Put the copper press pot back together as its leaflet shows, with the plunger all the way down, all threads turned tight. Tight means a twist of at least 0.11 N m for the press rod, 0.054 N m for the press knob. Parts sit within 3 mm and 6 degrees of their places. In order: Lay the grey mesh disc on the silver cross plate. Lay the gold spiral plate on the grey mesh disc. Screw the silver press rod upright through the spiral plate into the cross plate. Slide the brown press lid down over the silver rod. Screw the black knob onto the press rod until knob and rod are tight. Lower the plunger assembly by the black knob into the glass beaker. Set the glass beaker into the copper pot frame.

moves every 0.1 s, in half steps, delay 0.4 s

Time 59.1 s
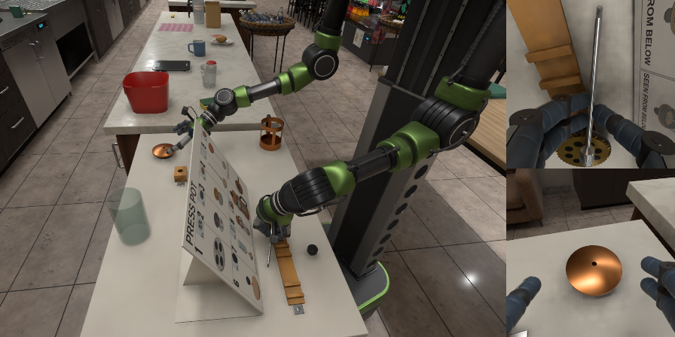C538 R439644470419558510506490599100t500441645i512558646m488558647e564575495 L524655377503598520401500515001t500509645i512491647m488491647e616574395

L502484501
L502472501500502500500
L499464502498506501500
L495464503491512502500
L492470506484520504500
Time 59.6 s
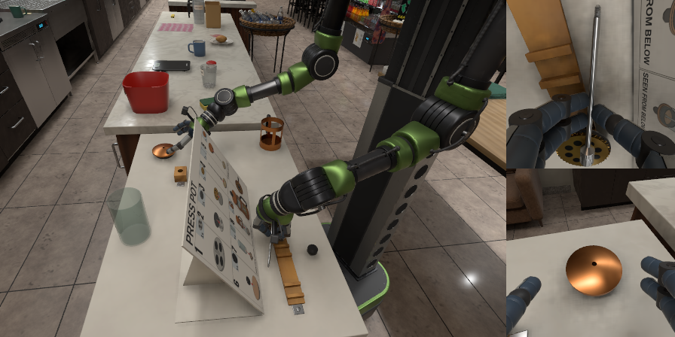C538 R439644470419558510506490599100t500441645i512558646m488558647e564575495 L524654377503598520401500515001t500509645i512491646m488492647e616574395

L488476507480526505500
L488480507477530508500
L485480508476532510500
L489482511474532511500
L489480511473530513500
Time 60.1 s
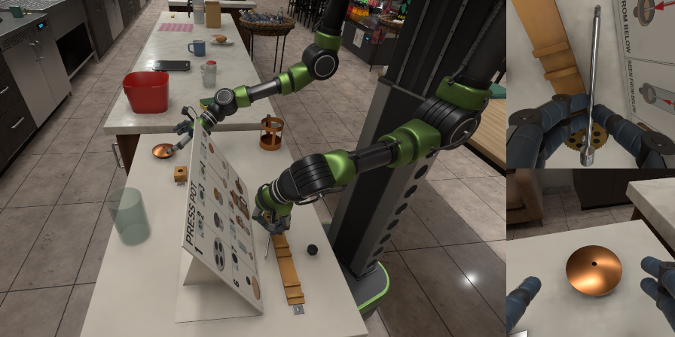C538 R439644470419558510506490599100t500441645i512558646m488558647e564575495 L523647377503599514403500524001t500509645i512491646m488492647e617575396

L492482514473528513500
L494480515473528515500
L496482515474528518500t500491496i500509496
L496482515474528520500
L498482516476528520500
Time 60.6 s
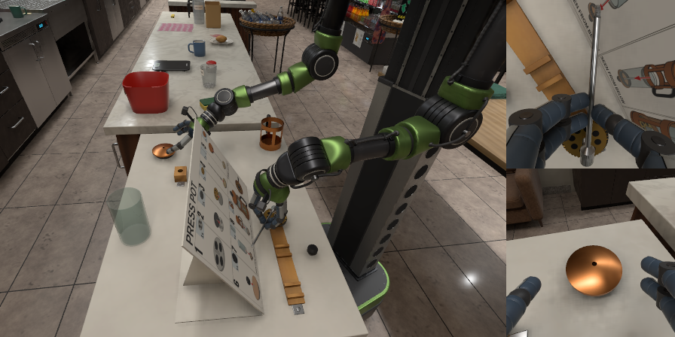C538 R439644470419558510506490599100t500441645i512558646m488558647e564575495 L519643379496600494411499546001t500509645i512491646m488492647e619575397

L500482516475528522500
L501484517477526523500
L503486518478526525500
L503486518478524525500
L508486517478524527500
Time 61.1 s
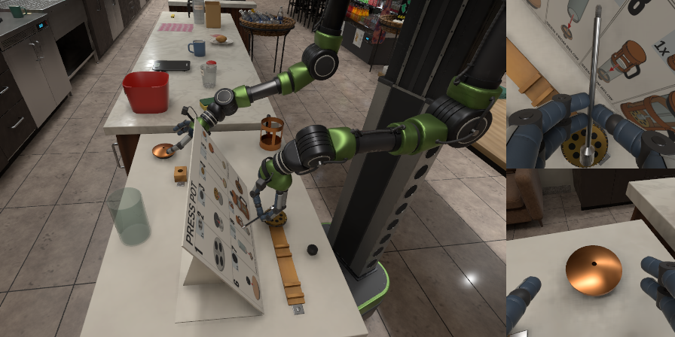C538 R439644470419558510506490599100t500441645i512558646m488558647e564575495 L518639382479595477424499565001t500509645i512491646m488492647e626575399

L507486519480526528500
L510488517481526530500
L510490517481526530500
L512492516483526531500
L515492515483526532500
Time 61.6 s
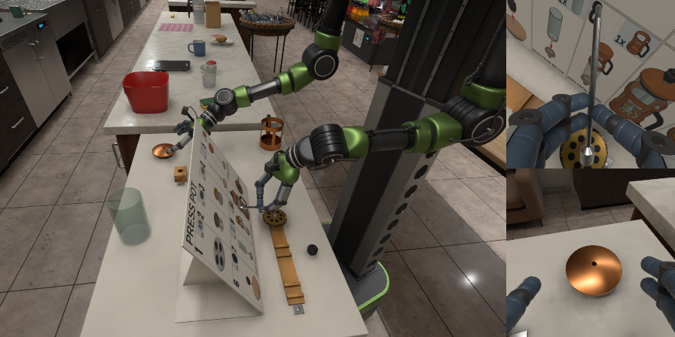C538 R439644470419558510506490599100t500441645i512558646m488558647e564575495 L518636386454582467440498580001t500509645i512491646m488492647e638574401

L517492513484524533500
L519494514484524533500
L518496511486524534500
L518498511488524534500
L518496509490522537500
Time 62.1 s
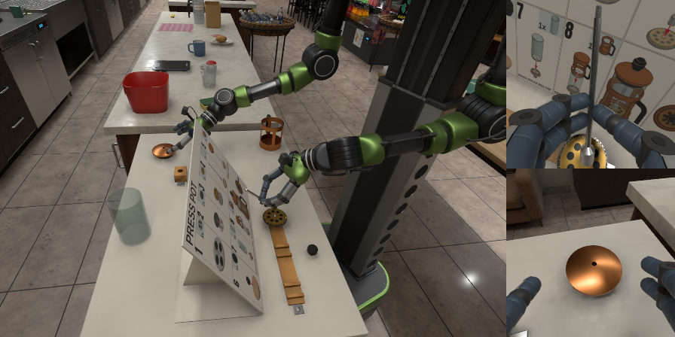C538 R439644470419558510506490599100t500441645i512558646m488558647e564574495 L519634389432566468456497590001t500509645i512491646m488492647e646573402

L520498510490522537500
L521498508492522537500
L519500505492524537500
L520502503494524536500
L520502502496522536500
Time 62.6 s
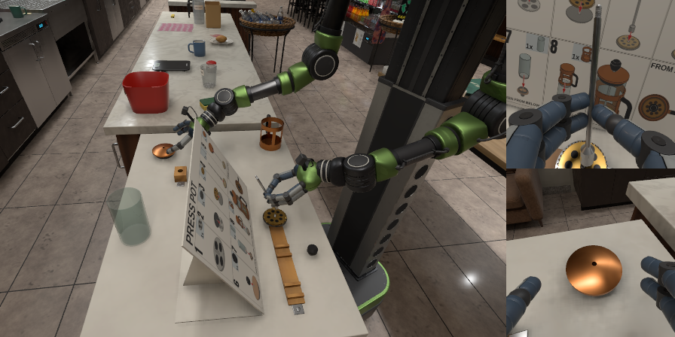C538 R439644470419558510506490599100t500441645i512558646m488558647e564574495 L522633392413543477473497596001t500509645i512491646m488492647e651571405

L520504502496520536500
L521504500498520535500
L516504500499516527500
L513502499499512518500
L508500500499506510500
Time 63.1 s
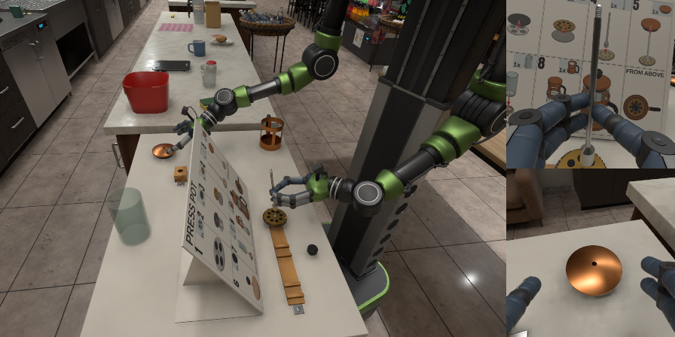C538 R439644470419558510506490599100t500441645i512558646m488558647e564574495 L527633393401514494493497600001t500509645i512491646m488492647e644573408

hold
hold
hold
Lt500492497m500510495
L502504501494500498500
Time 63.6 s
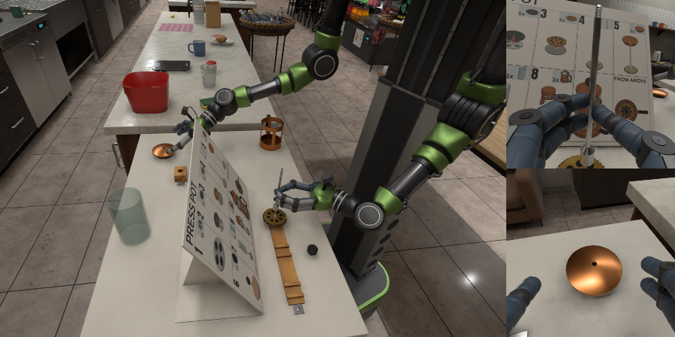C538 R439644470419558510506490599100t500441645i512558646m488558647e564574495 L529633393400499502502497600001t500509645i512491646m488492647e638574407

L502508501488500497500
L502512501
L502512501
L502512501
L501510502
L502508501
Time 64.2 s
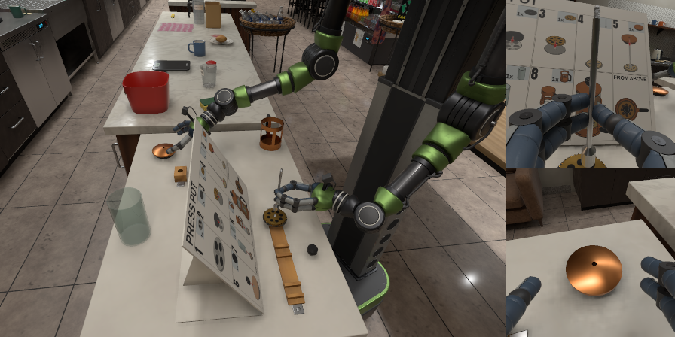C538 R439644470419558510506490599100t500441645i512558646m488558647e564574495 L529634393400501502502501600001t500510645i512491646m488492646e638574407

L502506501
L502506501
L500504500
L500504500
L502504501
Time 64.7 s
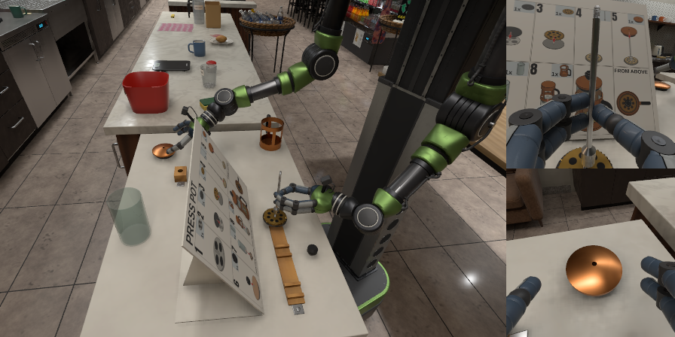C538 R439644470419558510506490599100t500441645i512558646m488558647e564574495 L529637393400501502502502600001t500510645i512491646m488492646e636574406

L504506501
L502498501
L502498501
hold
hold
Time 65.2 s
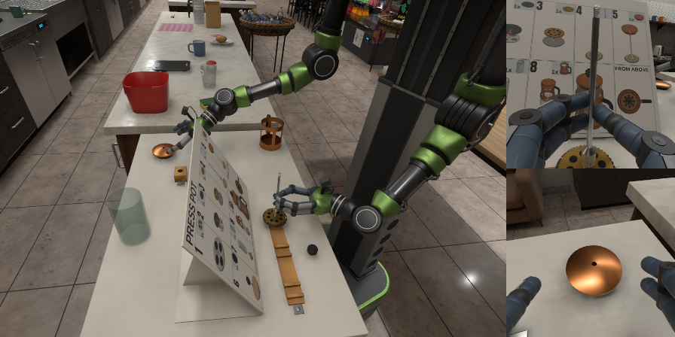C538 R439644470419558510506490599100t500441645i512558646m488558647e564574495 L529638393400501502502502600001t500510645i512491646m488492646e635574405

hold
hold
L504496501
hold
L501494498
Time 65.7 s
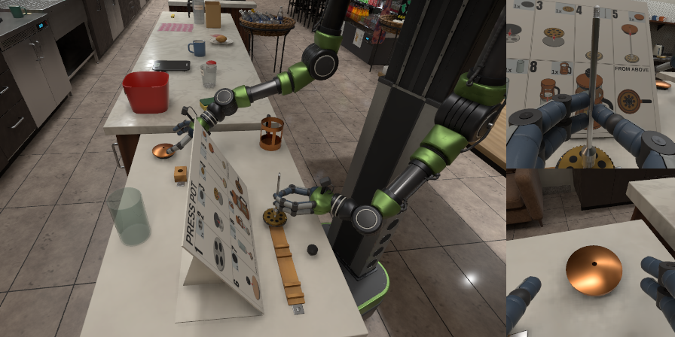C538 R439644470419558510506490599100t500441645i512558646m488558647e564574495 L529638393400501502502502600001t500510645i512491646m488492646e636574405

hold
hold
hold
L502500499497500503500i500509496m500509497
L504500499494500507500
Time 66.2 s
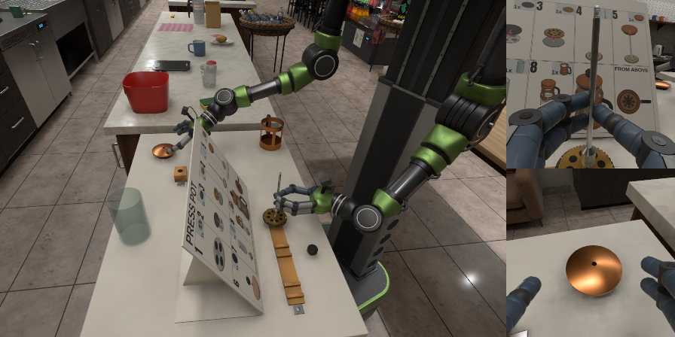C538 R439644470419558510506490599100t500441645i512558646m488558647e564575495 L529637393400501502502502600001t500510645i512491646m488492646e636574406

L504500499494500507500
L504502501
L502500501499500502500
hold
hold
L503498503
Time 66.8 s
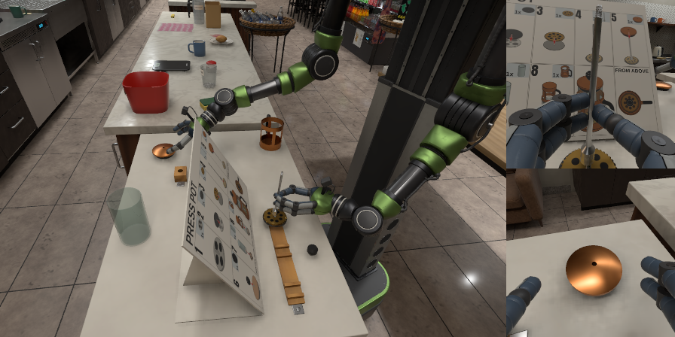C538 R439644470419558510506490599100t500441645i512558646m488558647e564574495 L529637393400498502502505600001t500510645i512491646m488492647e635574405

hold
L505498504
L505500504
hold
hold
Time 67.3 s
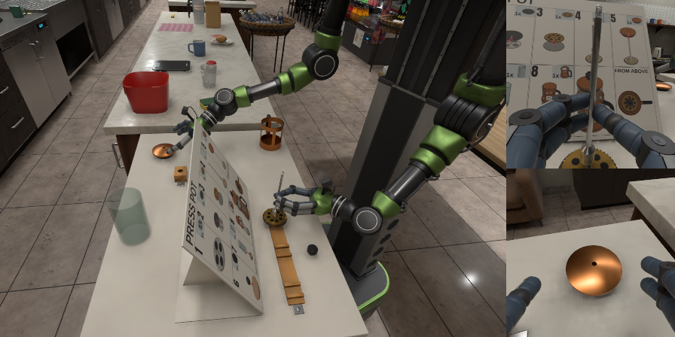C538 R439644470419558510506490599100t500441645i512558646m488558647e564574495 L529637393400498502502505600001t500510645i512491646m488492647e635574405

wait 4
L504500499
hold
L502502501
L502502501
L502502501
L502502501
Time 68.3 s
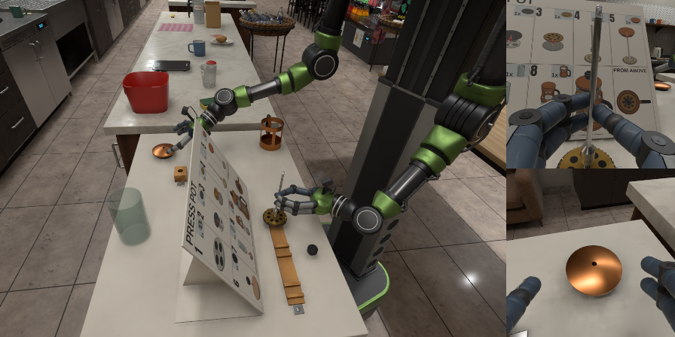C538 R439644470419558510506490599100t500441645i512558646m488558647e564574495 L530637394400498502502505600001t500510645i512491646m488492647e635574405

L502504501
hold
L502504501
hold
L502502501
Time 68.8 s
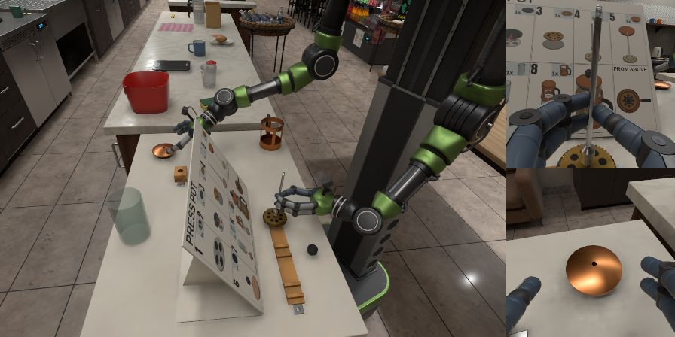C538 R439644470419558510506490599100t500441645i512558646m488558647e564574495 L530638394400498502502505600001t500510645i512491646m488492647e635574405

L502502501
L502502501
L502504501
hold
L502498501
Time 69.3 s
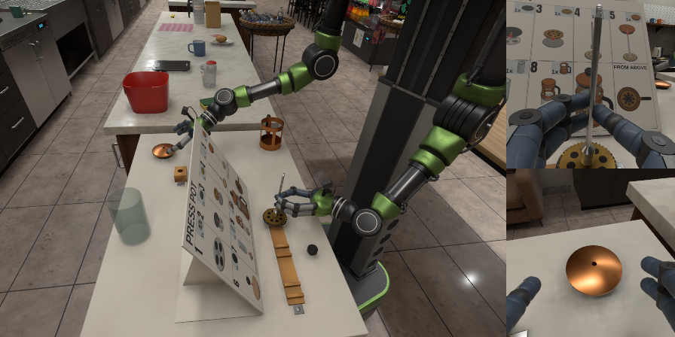C538 R439644470419558510506490599100t500441645i512558646m488558647e564574495 L530639394400498502502505600001t500510645i512491646m488492647e634575404

hold
hold
hold
hold
hold
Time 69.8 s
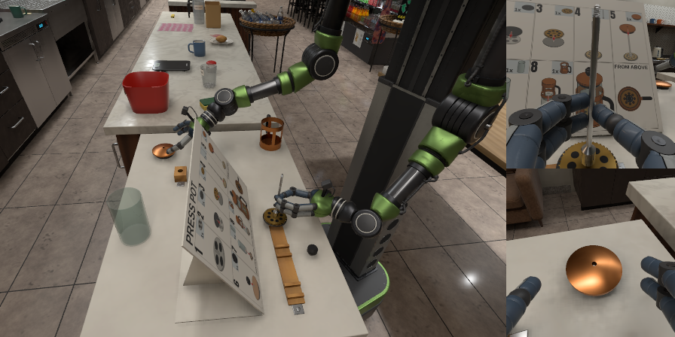C538 R439644470419558510506490599100t500441645i512558646m488558647e564574495 L530639393400498502502505600001t500510645i512491646m488492647e634575404

Lt500493498i500507497m500508497
Lt500497499i500503499m500503499
Lt500501500i500499500m500499500
Lt500502500i500498500m500498500
Lt500503500i500497500m500497500
Lt500504500i500496500m500496500
Lt500509500i500491500m500489500
Lm500491499
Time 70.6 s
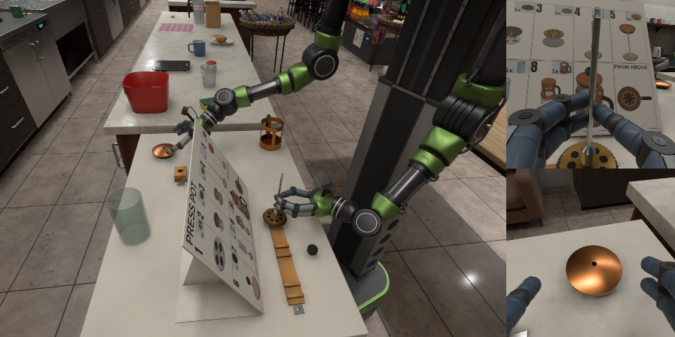C538 R439644470419558510506490599100t500441645i512558646m488558647e564574495 L530639394400498502502505600004t500511646i512490647m488491648e634575404

hold
hold
hold
hold
R495502503499502496500 L510500501
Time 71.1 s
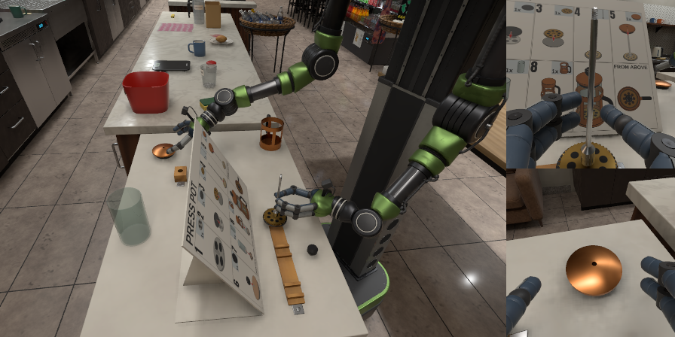C538 R439644470419558510506490599100t500441645i512558646m488558647e564574495 L530639394400498502502505600022t500520646i512481647m488481647e634575404

R488506505499504489500 L518500501
R477512508497508482500 L533500501
R469518508496510478500 L544498498
R464524509496510478500 L558498493
R467526507497506482500 L566498485501498496500
R473528507499504489500 L572498466503496490500
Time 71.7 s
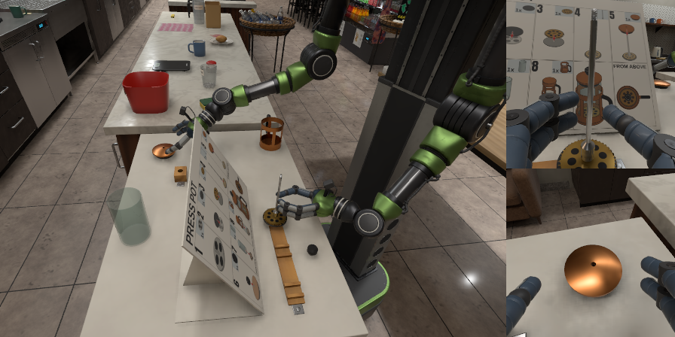C538 R438645471421561511507490599100t500441645i512558646m488558647e562574495 L532639394400498502502505600024t500521646i512480647m488480646e634574405

R477528506 L571496445502492484500
R482526505 L568496420504488478500
R482522503 L567496401506486471500
R489516503 L565496385505484466500
R493510502 L567498380506484464500
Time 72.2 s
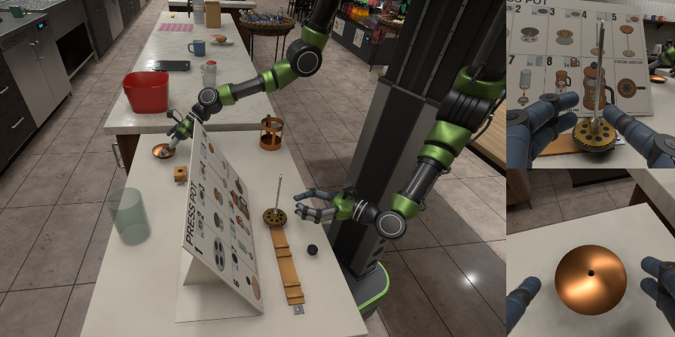C538 R431651473430571514511492599100t500441645i512558646m488558647e549572493 L545639389400502501501504600024t500521646i512480647m488480646e639573413

R498504501 L568498378506482464500
L568496378508482465500
L568494378506482464500
L567494380506484464500
L561496388505484466500
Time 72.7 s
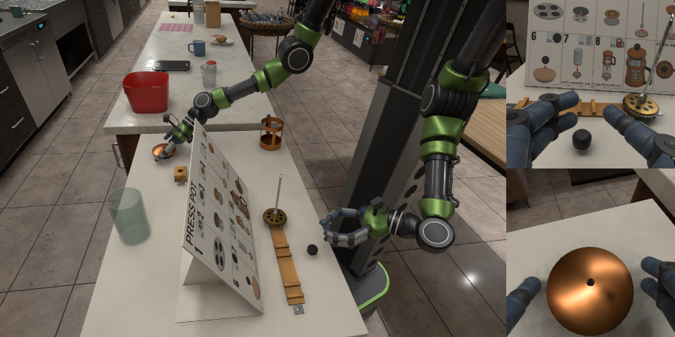C538 R427655473431571514511491599100t500441645i512558646m488558647e542569493 L560639366403525491491501600024t500521646i512480647m488480646e632572421

L552496403506486471500
L539496428504490478500
L526498451502494486500
L513498475500496492500
hold
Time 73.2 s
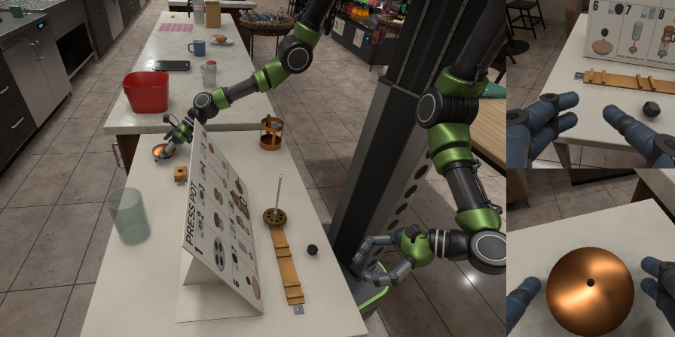C538 R427655473431571514511491599100t500441645i512558646m488558647e541569493 L575639338416551481478500598024t500521646i512480647m488480646e626574410

L502498499
hold
hold
Rt500509500i500491500m500491500
Rt500513500i500488500m500488500
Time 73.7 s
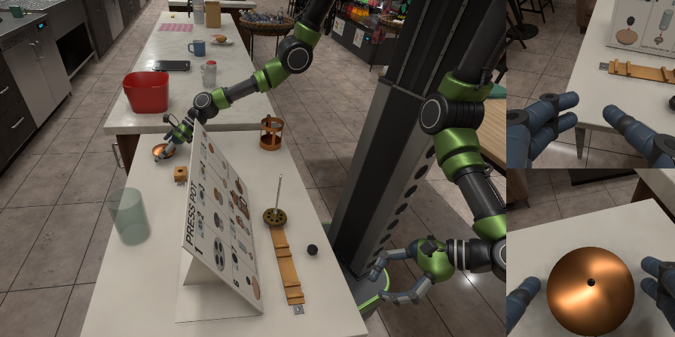C538 R427655473431571514511491599100t500441645i512558646m488558647e541569493 L578639332421557479475500597024t500521646i512480647m488480646e626575406

Rt500513500i500488500m500488500
Rt500503500i500498500m500498500
Rt500505500i500496500m500495500
Rt500509500i500494500m500491500
Rt500511500i500492500m500490500
Rt500512500i500492500m500487500
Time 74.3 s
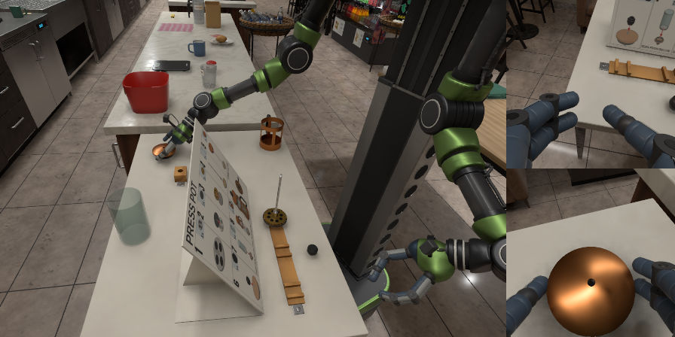C538 R427655473431571514511491599080t500451645i512548646m488549646e541569493 L578639332421557479475500597024t500521646i512480647m488480646e626575406

Rt500512500i500493500m500486500
Rt500512499m500485500
hold
Rt500511499m500486500
Rt500509500i500499500m500487500
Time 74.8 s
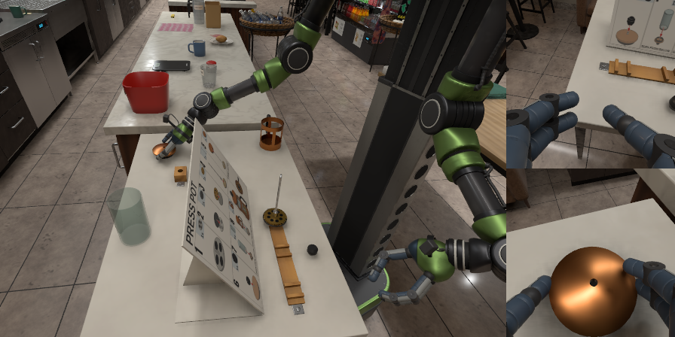C538 R427655473431571514511491599073t500454646i512538646m488550646e541569493 L578639332421557479475500597024t500521646i512480647m488480646e626575406

Rt500508500i500500499
R502494501t500507500i500501500m500488500
R502488501
R504474499500498500500m500486500
R509458496t500509499i500499500
R522440489500494500500m500485500
R541426478500488500500t500510500i500498500
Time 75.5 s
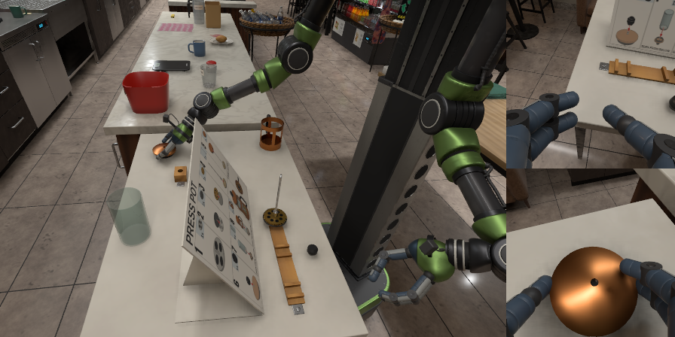C538 R427655473431571514511491599072t500454645i512538646m488550647e542569493 L578639332421557479475500597024t500521646i512480647m488480646e626575406

R563418468500482500500t500509500i500499500m500487500
R582414459500476500500t500508500
R595412452500472500500i500501500m500488500
R600412449500470500500t500507500
R600412447500468500500
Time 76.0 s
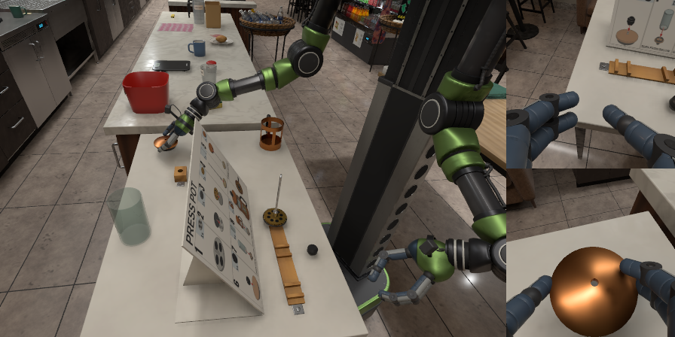C538 R432644471430571510506491599072t500454645i512537646m488550647e551572493 L578639332421557479475500597024t500521646i512480647m488480646e626575406

R600412447499468502500
R598412447499468502500t500508500m500486500
R599412445498468499500t500509500i500499500m500485500
R599414445498468499500
R599416445498468499500t500510499
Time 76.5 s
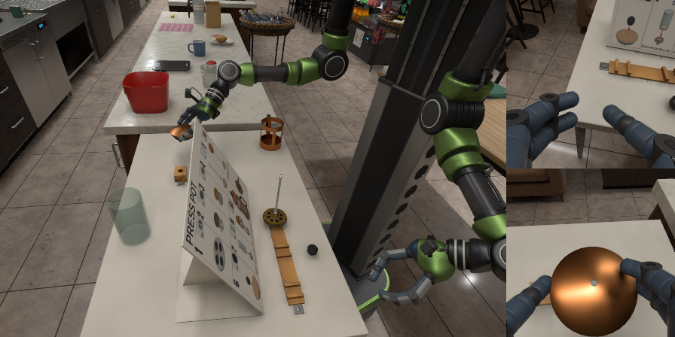C538 R453624459430571495484491598072t500454645i512537646m488550647e572575496 L579639332421557479475500597024t500521646i512480647m488480646e626575406

R598426438500468500500
R595442429500468500500
R588466415500468500500t500508500m500487500
R583490403498468499500
R580508392498468499500t500507500i500501500m500488500
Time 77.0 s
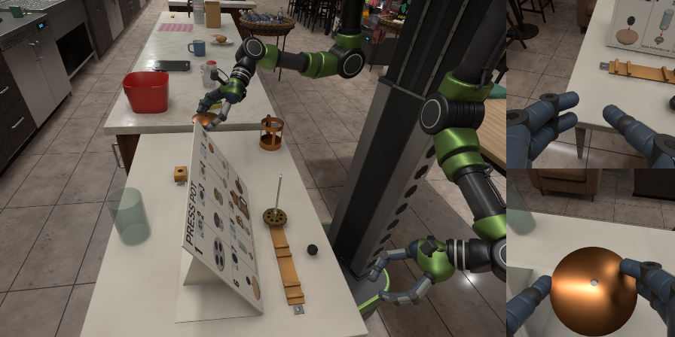C538 R475605447433571479462491592072t500454645i512537646m488550647e586574501 L578639332421557479475500597024t500521646i512480647m488480646e626575406

R578520385498468499500
R577526382498468499500m500487500
R577526382498468499500t500508500m500486500
R575526388498468499500t500509500
R569522397498470499500i500499500
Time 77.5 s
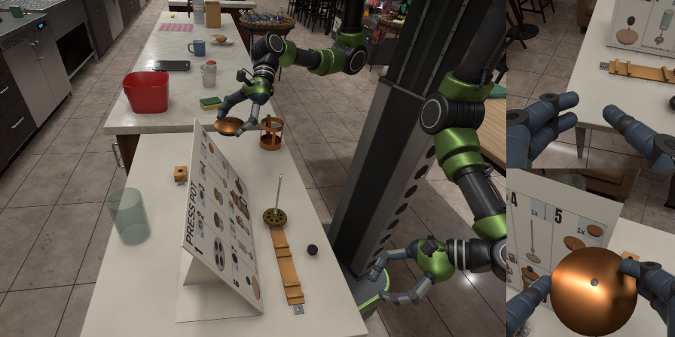C538 R494600426439571464441491580072t500454645i512537646m488550647e590573506 L579639332421557479475500597024t500521646i512480647m488480646e626575406

R557518416498476499500m500485499
R540514439499482498500
R525508463
R513504483m500488500
hold
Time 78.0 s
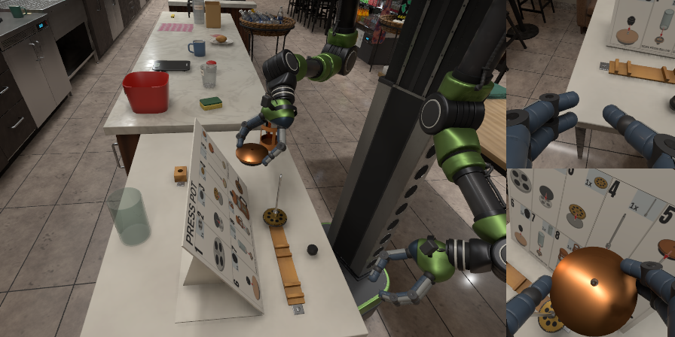C538 R512606399450571451424491564072t500454645i512537646m488550647e580574505 L578639332421557479475500597024t500521646i512480647m488480646e626575406

hold
hold
Rm500486500
R508498500
R523498500499498502500
